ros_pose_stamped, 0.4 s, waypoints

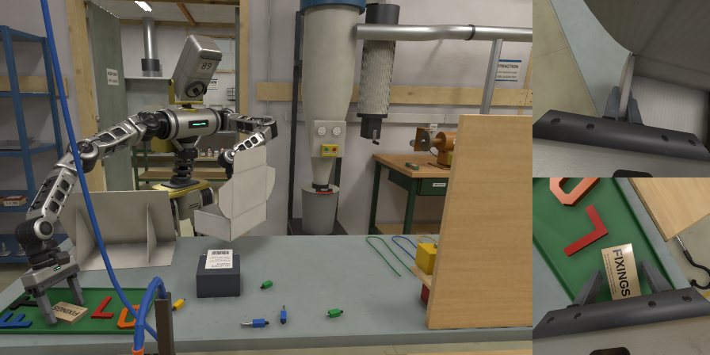R 341 -694 20, 34 7 -94, 30 -95 4, 70. L 472 -84 144, 57 3 -82, 5 -100 0, 9. Base. Camera 1138 -992 550, -54 80 -25, 83 56 2
right_pose: {position: {x: 0.3413, y: -0.6938, z: 0.0204}, orientation: {x: -0.972, y: -0.154, z: -0.176, w: 0.006}}
right_gripper: {position: 0.0697}
left_pose: {position: {x: 0.4718, y: -0.0839, z: 0.1439}, orientation: {x: -0.954, y: -0.025, z: -0.300, w: 0.009}}
left_gripper: {position: 0.0091}
base: {forward: 0.0000, left: 0.0000, turn_left: 0.000}

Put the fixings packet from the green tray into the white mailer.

right_pose: {position: {x: 0.3414, y: -0.6936, z: 0.0200}, orientation: {x: -0.972, y: -0.154, z: -0.176, w: 0.006}}
right_gripper: {position: 0.0393}
left_pose: {position: {x: 0.4717, y: -0.0840, z: 0.1441}, orientation: {x: -0.954, y: -0.025, z: -0.300, w: 0.008}}
left_gripper: {position: 0.0000}
base: {forward: 0.0001, left: 0.0000, turn_left: 0.000}
